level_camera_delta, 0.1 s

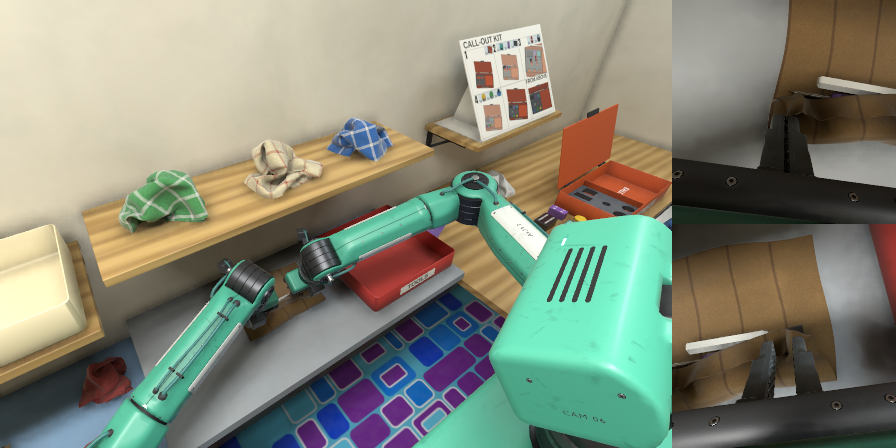R -94 713 657, -28 86 42, 83 0 55, 17. L -205 709 547, -19 93 31, 84 -1 55, 2. Base. Camera 1605, 0 61 79, 100 1 0

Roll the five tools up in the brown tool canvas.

R501508499 L500500500500500500501 B500500500
